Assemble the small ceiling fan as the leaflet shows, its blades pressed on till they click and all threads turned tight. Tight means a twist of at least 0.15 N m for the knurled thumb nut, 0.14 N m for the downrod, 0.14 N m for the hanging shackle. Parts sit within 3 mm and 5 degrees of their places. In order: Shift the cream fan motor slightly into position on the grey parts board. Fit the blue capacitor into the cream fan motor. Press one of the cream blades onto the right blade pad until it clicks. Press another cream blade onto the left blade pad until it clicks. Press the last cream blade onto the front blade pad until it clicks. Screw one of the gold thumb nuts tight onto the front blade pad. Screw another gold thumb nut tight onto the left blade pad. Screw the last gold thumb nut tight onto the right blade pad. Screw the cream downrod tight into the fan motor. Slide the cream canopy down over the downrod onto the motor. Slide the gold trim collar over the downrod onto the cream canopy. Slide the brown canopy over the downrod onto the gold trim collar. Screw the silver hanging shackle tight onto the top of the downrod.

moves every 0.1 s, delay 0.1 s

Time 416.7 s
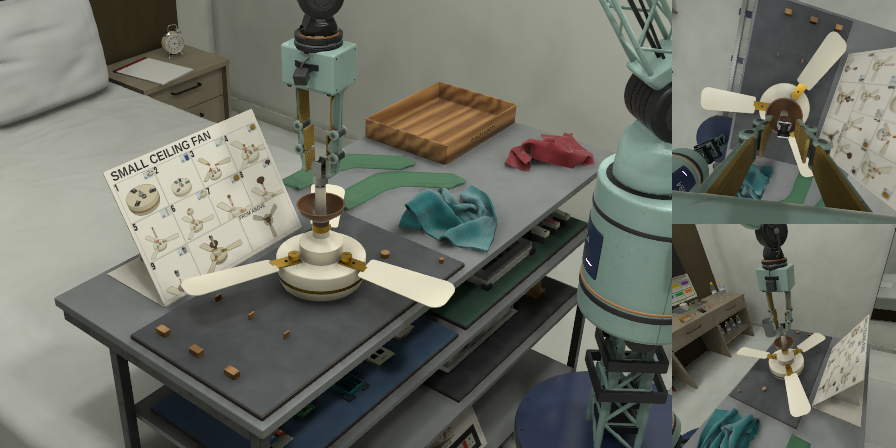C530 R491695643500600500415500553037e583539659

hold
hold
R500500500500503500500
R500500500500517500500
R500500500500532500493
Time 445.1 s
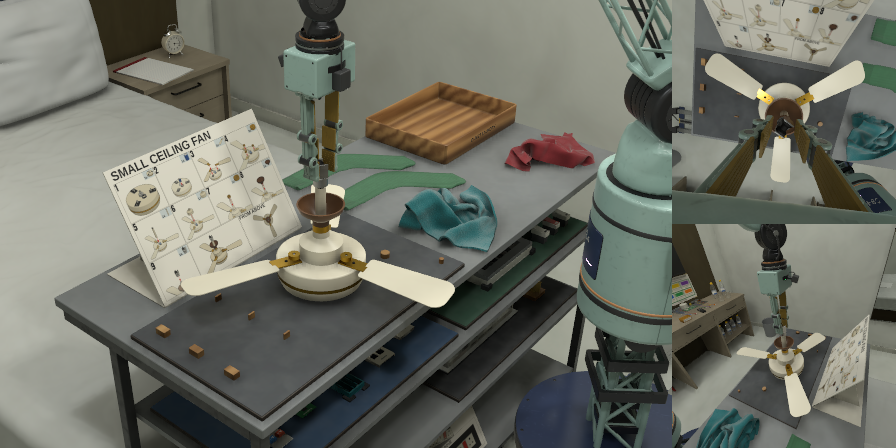C530 R491697643500600500548500588044e583539659

R500500500500461500500
R500500500500461500500
R500500500500461500500
R500500500500461500500
R500500500501461500500
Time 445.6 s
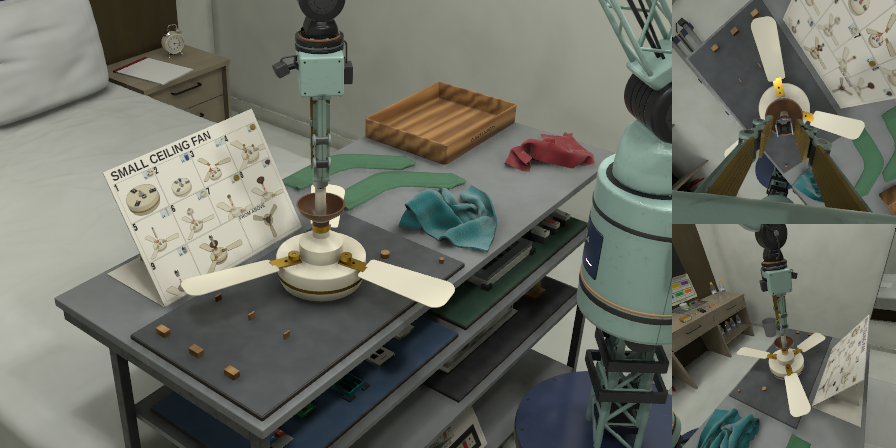C530 R491697643500600500474500597044e583539660

R500500500501462500500
R500500500500461500500
R500500501500461500500
R500500500500461500500
R500500499500461500500
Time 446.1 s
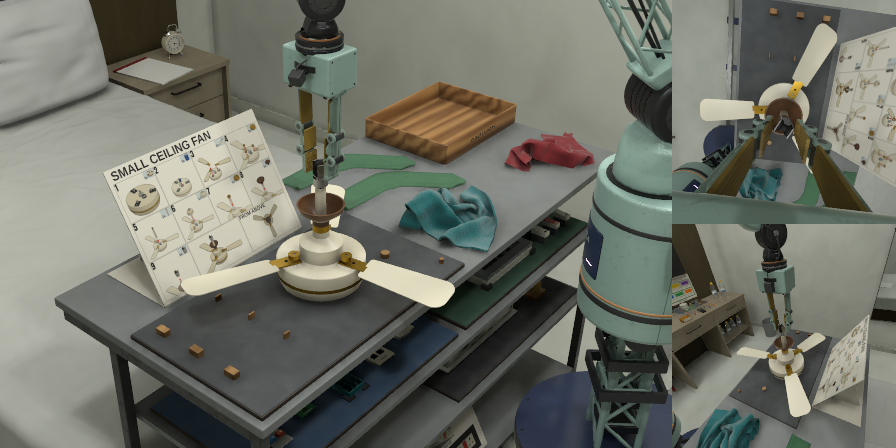C530 R491697643500600500415500553044e583539659

R500500500500461500500
R500500500500462500500
R500500500500462500500
R500500500500461500500
R500500500500465500500
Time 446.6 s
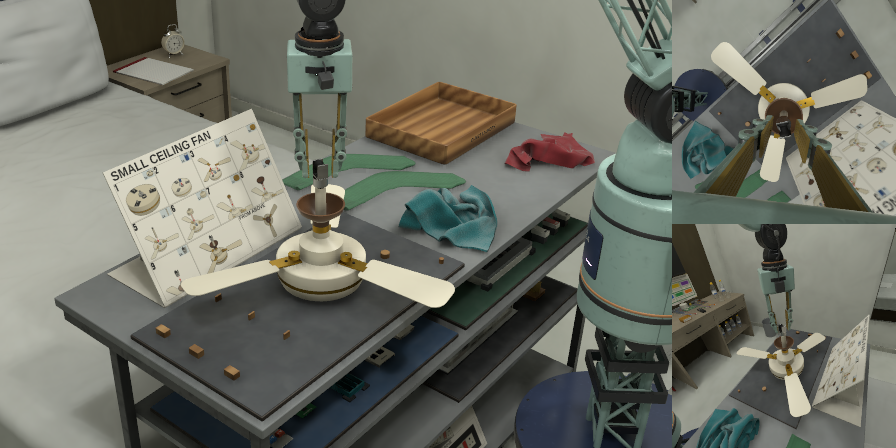C530 R491697643500600500402500481044e583539659

R500500500500479500500
hold
hold
R500500500500501500472
hold
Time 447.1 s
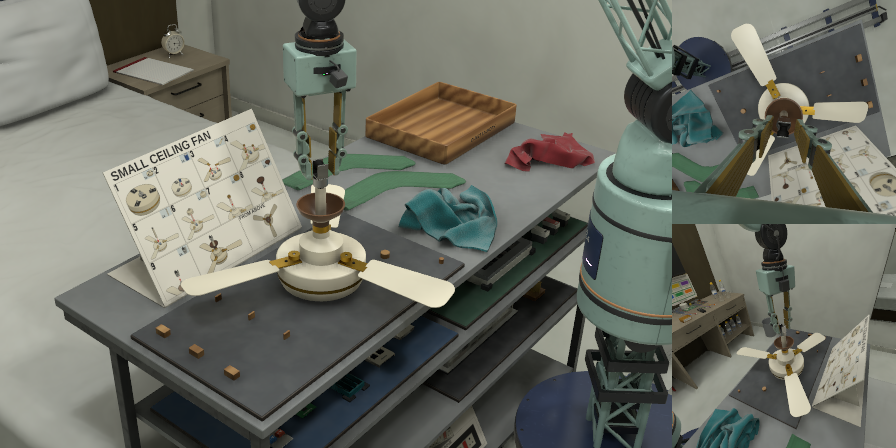C530 R491697643500600500407500463044e583539659

hold
hold
hold
hold
R500500500500500500493
R500500500500510500504
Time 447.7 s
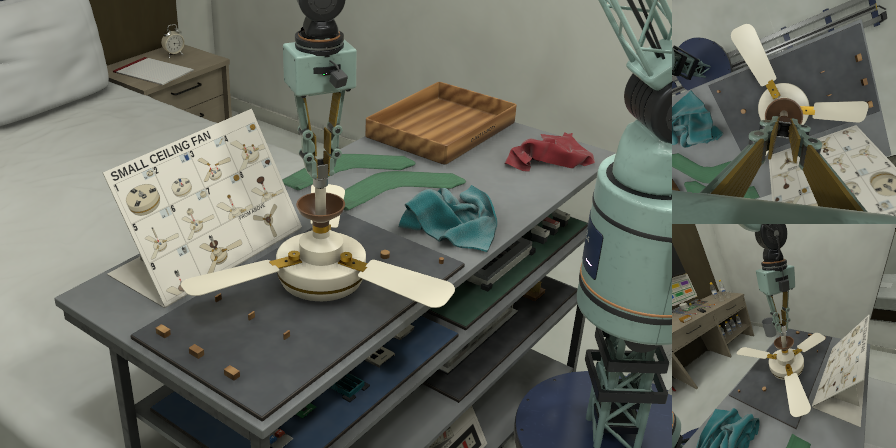C530 R491697643500600500407500463022e583539659

R500500500500527500500
R500500500500537500500
R500500500500539500500
R500500500500539500500
R500500500500539500500
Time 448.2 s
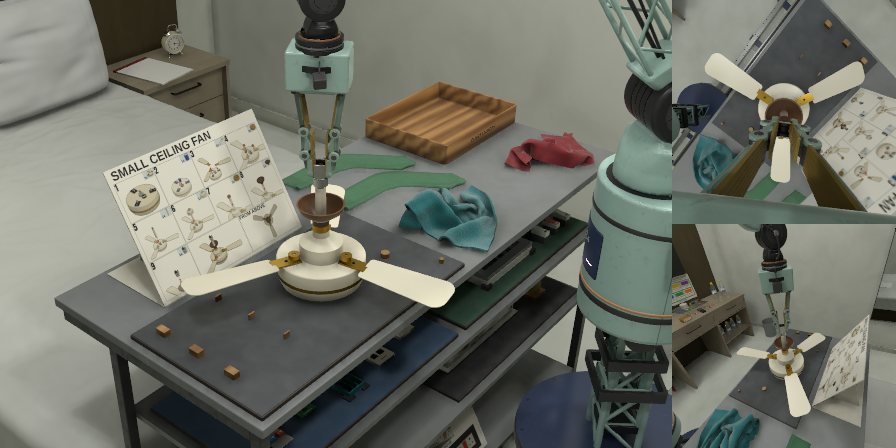C530 R491697643500600500404500527022e583539659

R500500500500539500500
R500500500500539500500
R500500500500539500500
R500500500500539500500
R500500500500539500500
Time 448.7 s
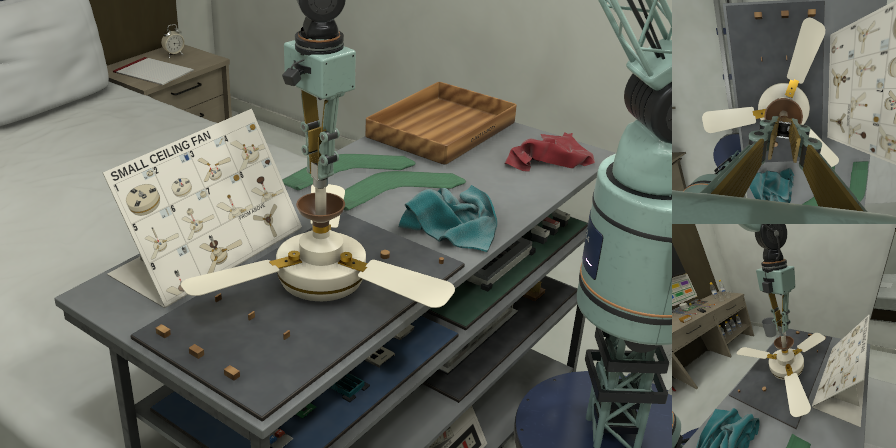C530 R491697643500600500448500585021e583539659

R500500500500539500500
R500500500500539500500
R500500500500539500500
R501500500500539500500
R501500500500539500500
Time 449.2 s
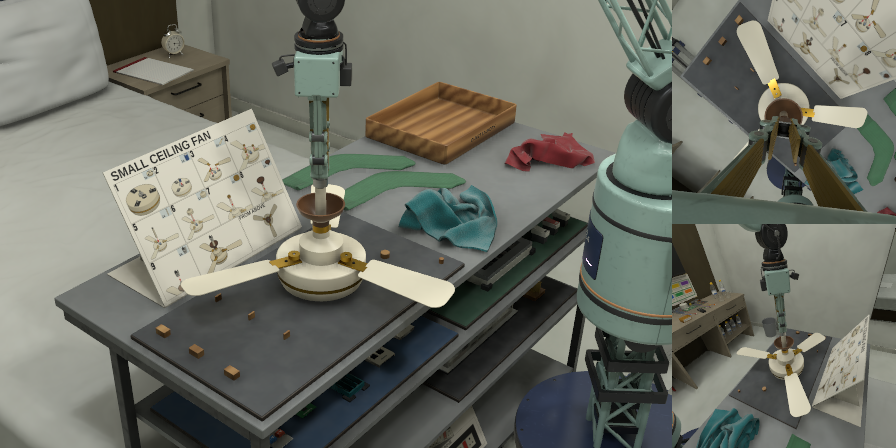C530 R491697643500600500521500598021e582539659

R500500500500539500500
R500500500500539500500
R501500500500539500500
R501500500500539500500
R500500499500539500500
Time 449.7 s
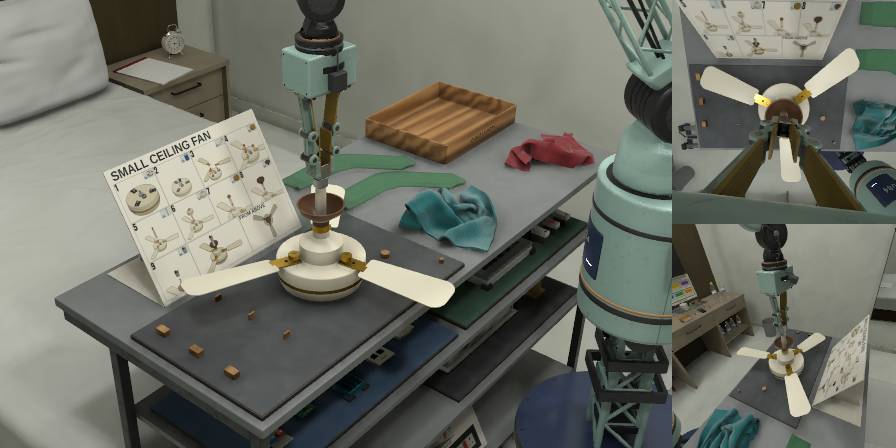C530 R491697643500600500582500557021e582539659

R500500499500539500500
R500500499500539500500
R500500500500539500500
R500500499500539500500
R500500499500539500500
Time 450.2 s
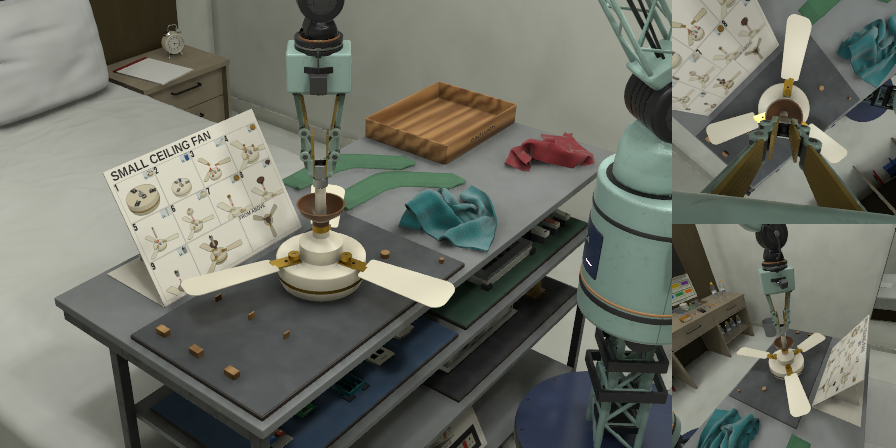C530 R491697643500600500599500486021e582539659

R500500499500539500500
R500500499500539500500
R500500499500539500500
R500500499500539500500
R500500499500539500500
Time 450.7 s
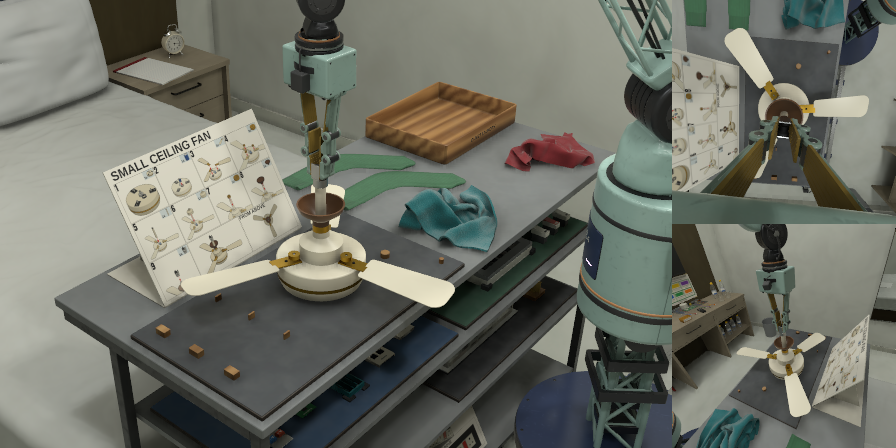C530 R491697643500600500562500422021e582539659

R500500499500532500522
R500500500500516500500
hold
hold
hold
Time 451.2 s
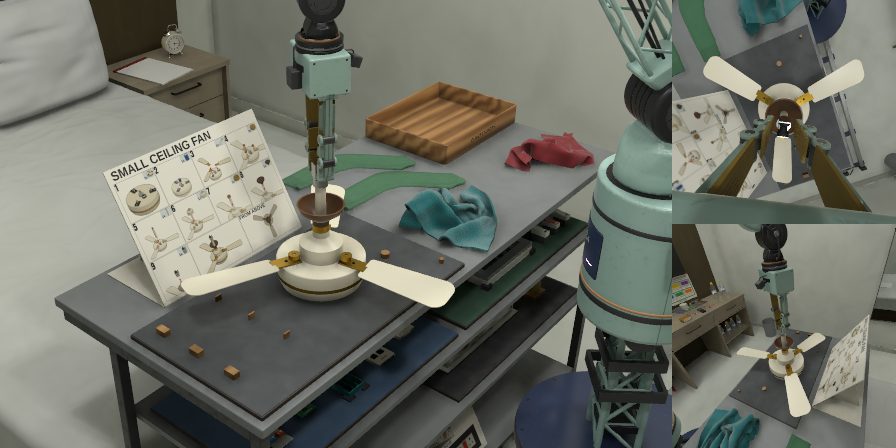C530 R492697643500600500537500407044e582539659

hold
R500500500500492500500
R500500500500477500500
R500500500500465500500
R500500500500461500500
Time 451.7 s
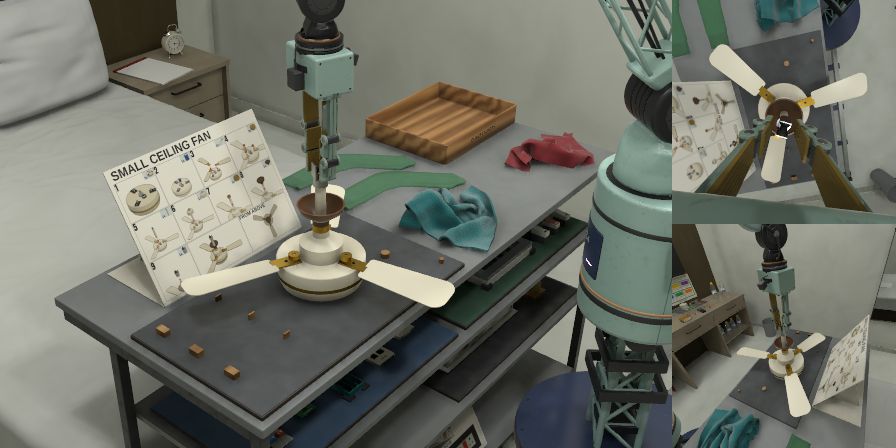C530 R492697643500600500564500423044e582539659

R500500500500461500500
R500500500500461500500
R499500500500461500500
R499500500500460500500
R500500500500461500500
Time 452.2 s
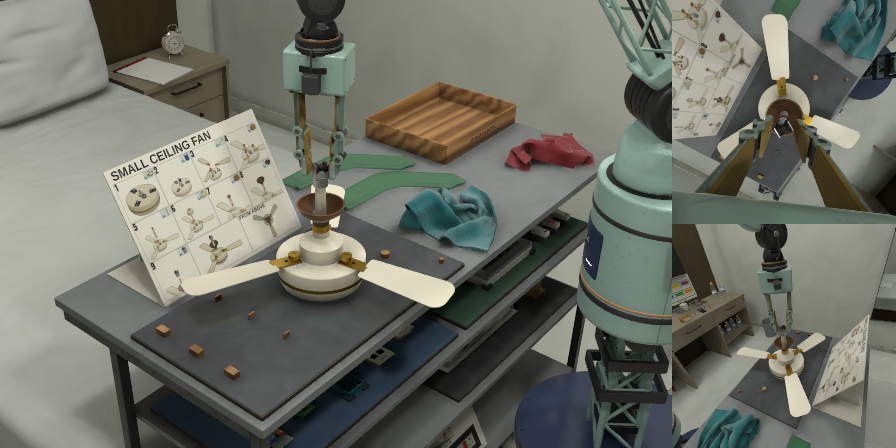C530 R491697643500600500599500488044e582539659

R501500500500461500500
R500500500500461500500
R500500500500461500500
R500500500500461500500
R500500500500462500500
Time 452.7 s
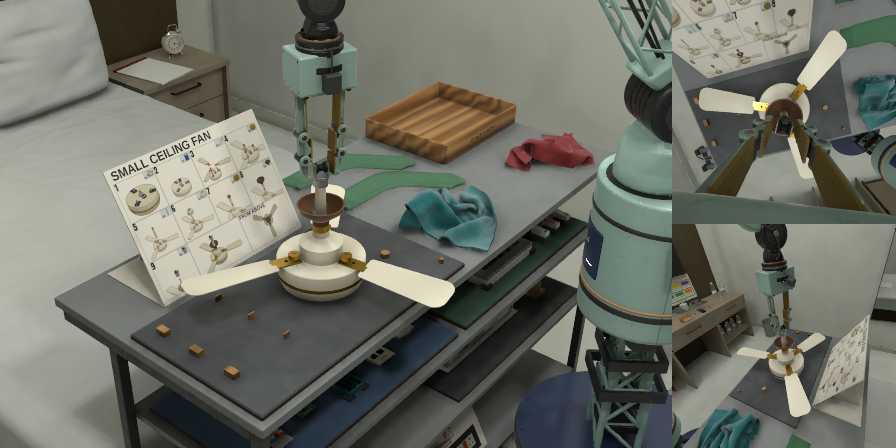C530 R492697643500600500576500565044e583539659

R499500500500461500500
R500500500500461500500
R500500500500461500500
R500500500500461500500
R500500500500461500500
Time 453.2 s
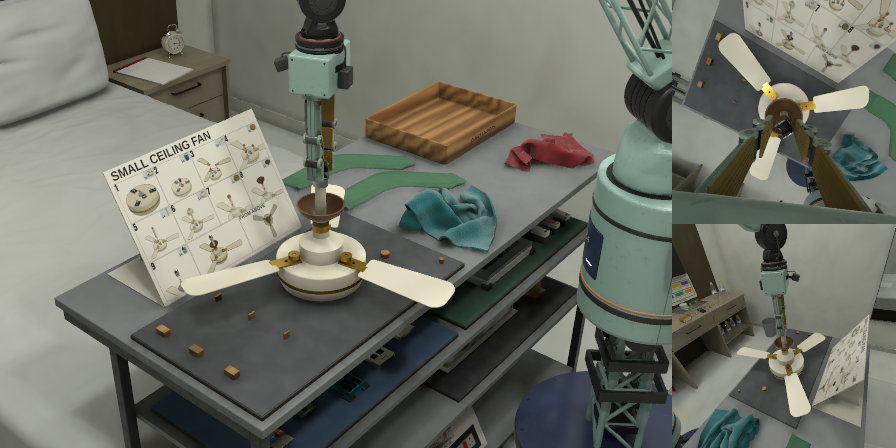C530 R491697643500600500518500598044e583539659

R500500500500461500500
R500500500500461500500
R500500500500472500500
R500500500500488500500
hold
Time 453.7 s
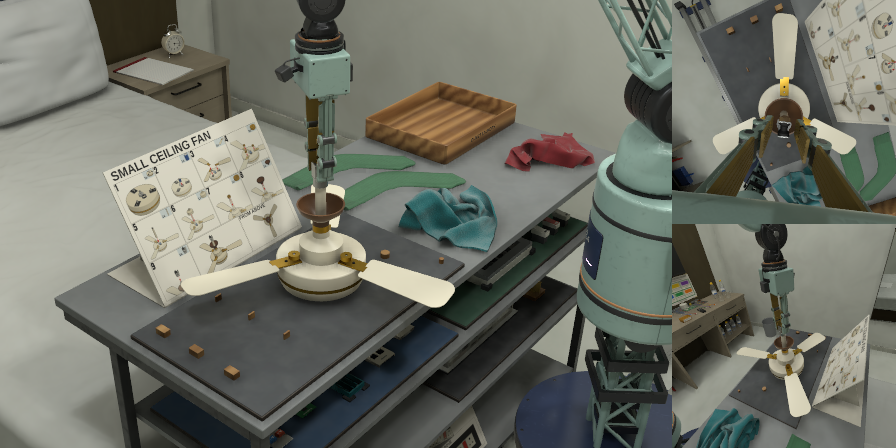C530 R491697643500600500463500593044e582539660

hold
R500500500500501500466
hold
hold
hold
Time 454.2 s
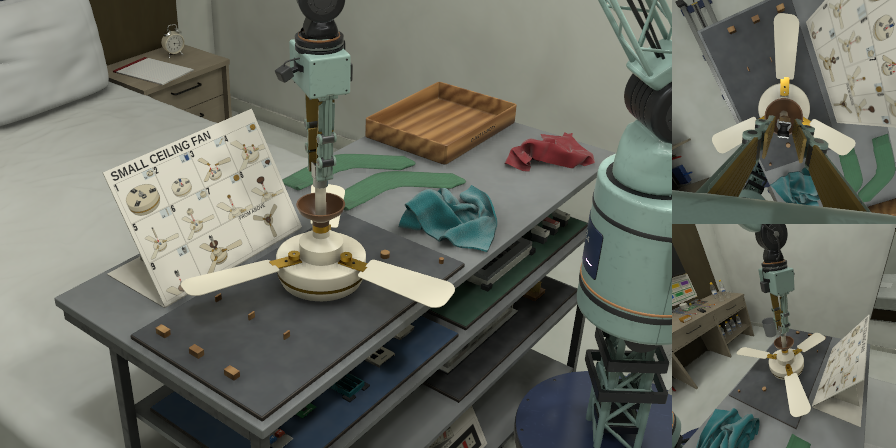C530 R491697643500600500463500593022e582539660

hold
hold
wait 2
R500500500501516500500
R500500500501534500500
R500500500500540500500
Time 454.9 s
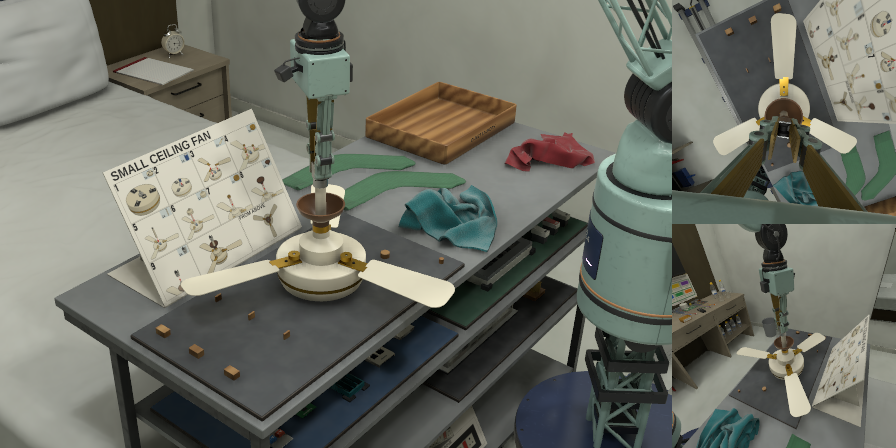C530 R491697643500600500480500598021e582539659

R500500500500539500500
R500500500500539500500
R500500500500539500500
R500500500500540500500
R500500499500540500500
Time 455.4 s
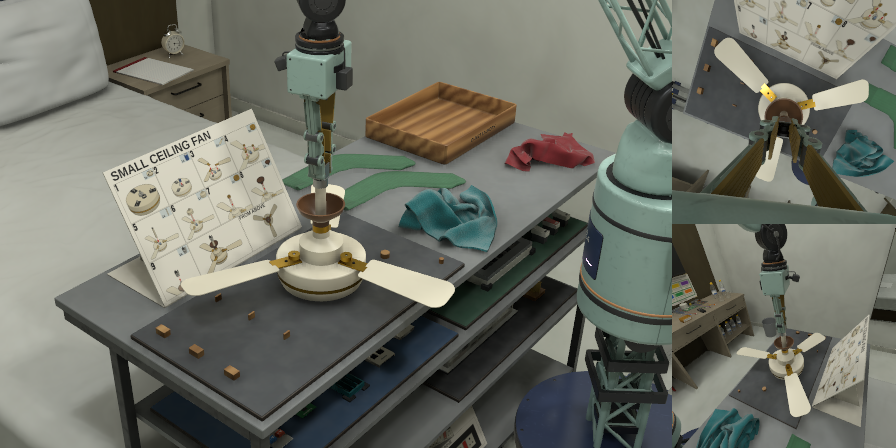C530 R491697643500600500554500584021e582539659

R500500499500540500500
R500500500500540500500
R500500500500539500500
R500500500500539500500
R500500500500540500500
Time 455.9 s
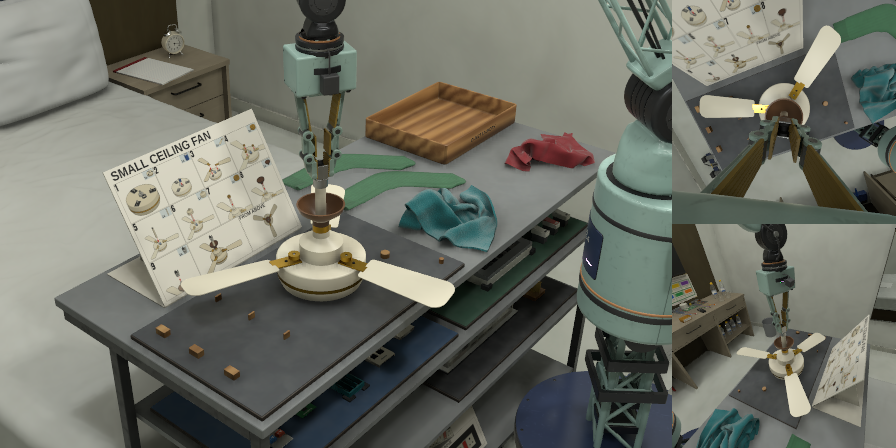C530 R491697643500600500597500524021e582539659

R500500500500539500500
R500500499500534500500
R500500499500529500500
R500500500500523500500
R500500500500518500500
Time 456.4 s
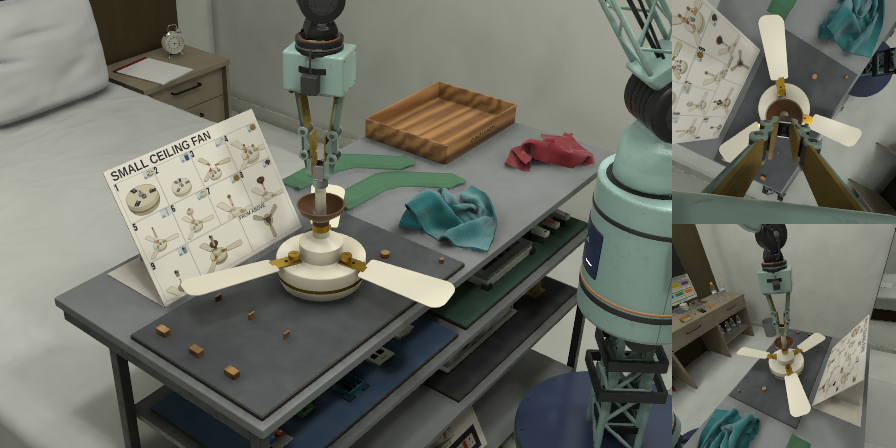C530 R491697643500600500592500460021e582539659

R500500500500513500500
R500500499500508500500
R500500499500504500500
hold
hold
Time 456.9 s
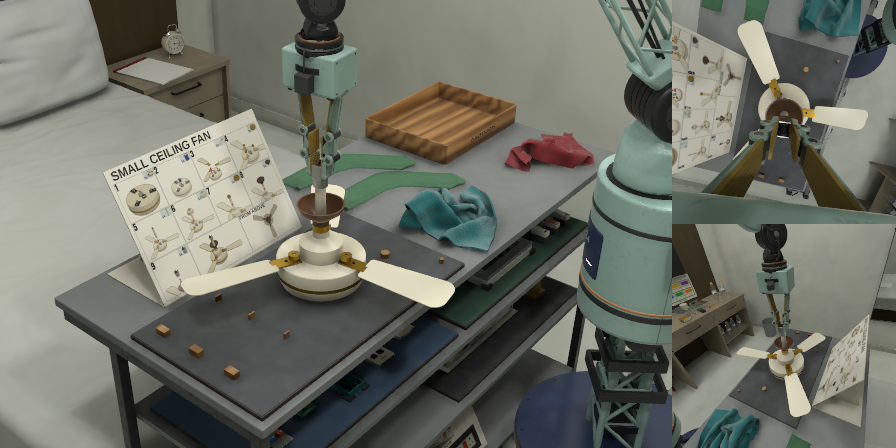C530 R491697643500600500584500446021e582539659

R500500500500501500527
hold
hold
hold
hold
hold
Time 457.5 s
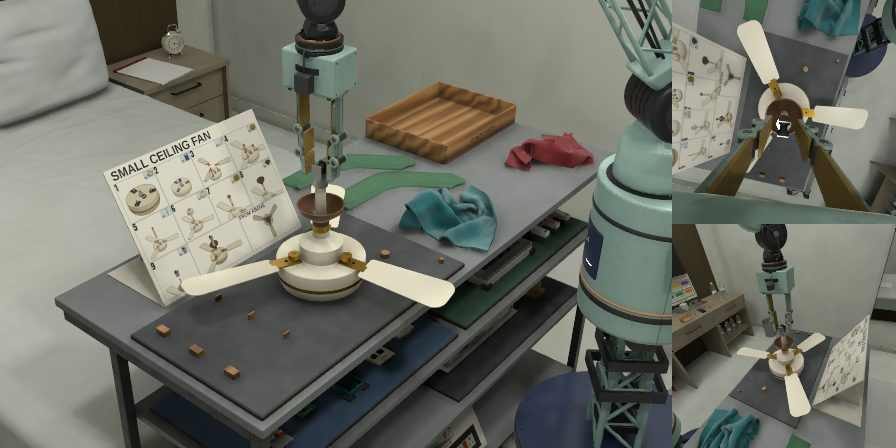C530 R491697643500600500584500445049e582539659

hold
hold
R500494500
R500487500
R501478500
R500471500
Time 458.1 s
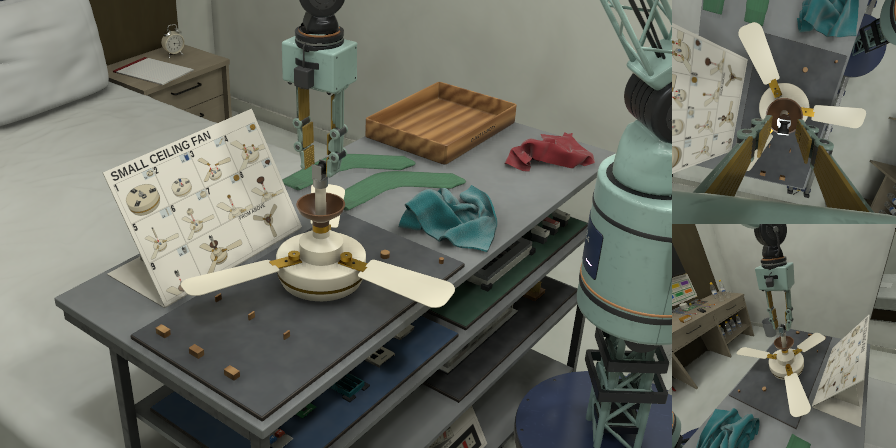C530 R491692643500600500584501445049e585537660

R500462500
R499458500
R500461500
R499467500
R500477500
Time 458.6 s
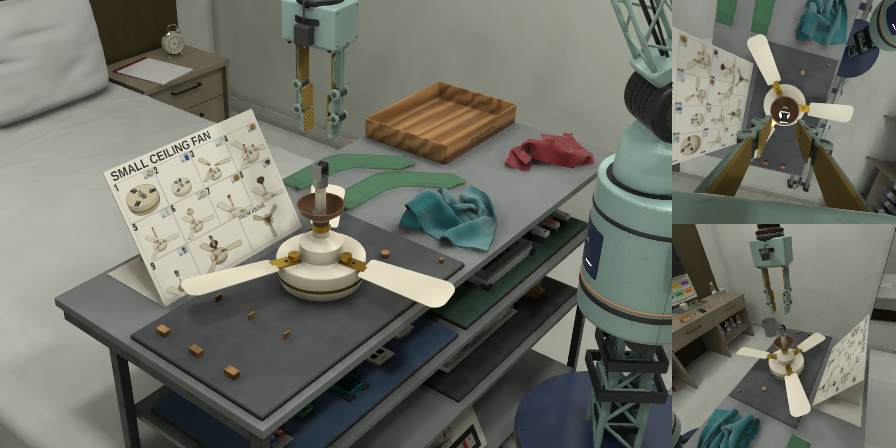C530 R491671643499600500584501445049e595532662

R500486500
R500494500
hold
hold
hold
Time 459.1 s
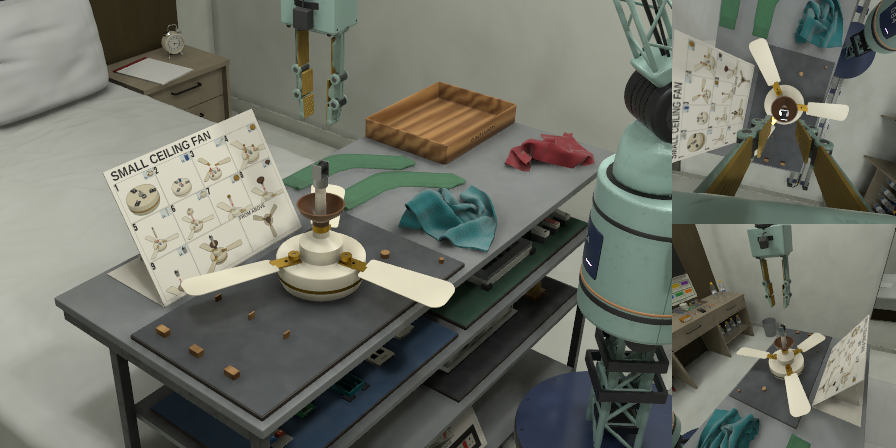C530 R491667643500600500584500445049e596531662

hold
hold
hold
hold
hold
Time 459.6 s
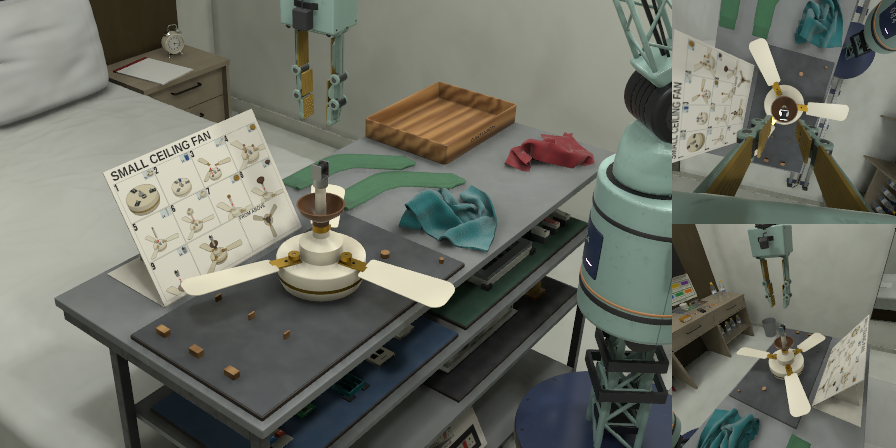C530 R491667643500600500584500445049e596531662

hold
hold
hold
hold
hold
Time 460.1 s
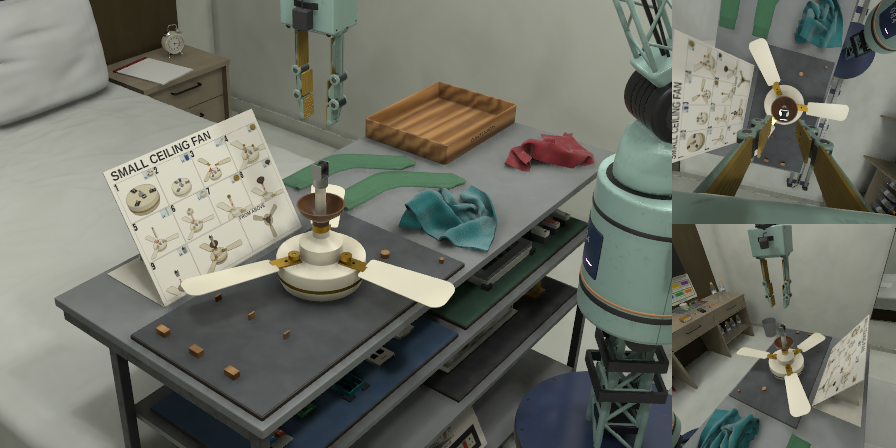C530 R491667643500600500584500445049e596531662

done
